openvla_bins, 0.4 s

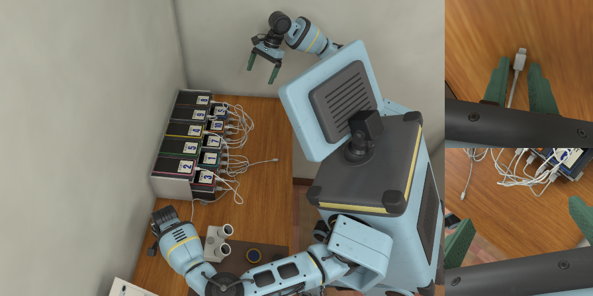R 153 -299 1276, -28 79 54, -66 -57 48, 110. L -188 365 1131, -5 70 72, -76 -49 43, 22. Base. Camera 1125, -5 -62 -78

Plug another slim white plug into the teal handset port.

128 128 128 128 128 128 254 128 134 135 128 128 127 51 128 128 128
